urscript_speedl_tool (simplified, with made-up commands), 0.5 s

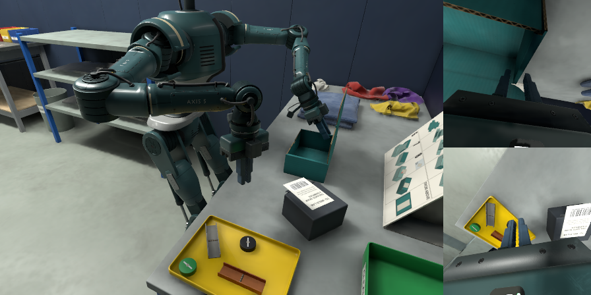R 55 400 531, 2 100 -9, 85 3 53, 7. L 399 465 892, 51 81 -27, 46 0 89, 28. Base. Camera 1341, 0 50 86, 100 0 0

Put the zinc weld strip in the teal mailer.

right: speedl(in_tool([-0.010, -0.173, 0.131, 0.06, -0.11, 0.82]), a=5)
right: rq_move(145)
left: speedl(in_tool([-0.047, 0.070, -0.130, 0.55, -0.04, 0.76]), a=5)
left: rq_move(153)
set_base([0.000, 0.000, 0.000])
